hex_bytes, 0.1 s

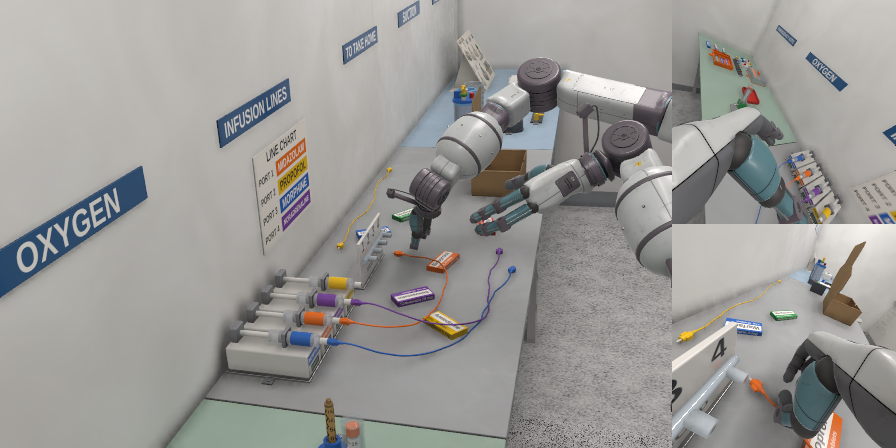R 162 871 1940, -20 98 5, 28 1 96, 5, tips 24 40 133, 26 77 136, 9 55 93. L 270 527 1349, -67 44 59, 58 -18 79, 119, tips 21 13 152, 30 -130 154, 6 -130 154. Base. Camera 907, -3 38 93, 100 7 0

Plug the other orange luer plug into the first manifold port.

8307F081D7F17C8899F53800800800800800800800800800800800800800800800000800800800800800800800800800800800800
